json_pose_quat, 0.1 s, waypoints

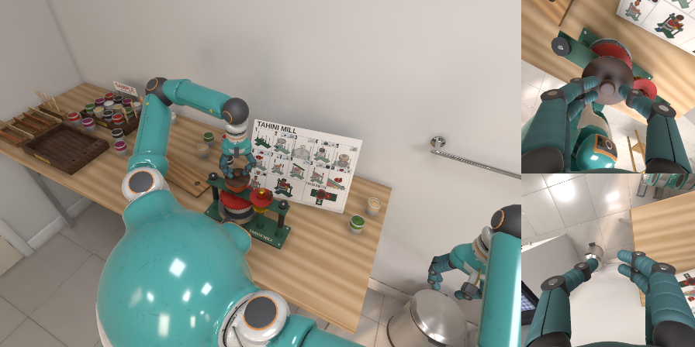R 400 -450 312, 0 0 -100, -15 99 0, 27, tips 0 -23 146, 12 21 146, -12 22 147. L 313 175 260, 1 2 -100, 76 -64 -1, 29, tips 0 24 146, 12 -22 147, -12 -22 147. Base. Camera -98 -349 926, 49 50 -71, 73 -68 3
{"right": {"position": [0.400, -0.450, 0.312], "rotation": [0.001, -0.075, 0.997, -0.002], "gripper": 0.027, "thumb": [0.000, -0.023, 0.146], "index": [0.012, 0.021, 0.146], "middle": [-0.012, 0.022, 0.147]}, "left": {"position": [0.313, 0.175, 0.260], "rotation": [0.007, -0.907, -0.422, -0.009], "gripper": 0.029, "thumb": [0.000, 0.024, 0.146], "index": [0.012, -0.022, 0.147], "middle": [-0.012, -0.022, 0.147]}, "base": [0.000, 0.000, 0.000]}

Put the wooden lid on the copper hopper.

{"right": {"position": [0.399, -0.449, 0.312], "rotation": [0.005, -0.078, 0.997, -0.004]}, "left": {"position": [0.316, 0.187, 0.276], "index": [0.012, -0.023, 0.147]}}
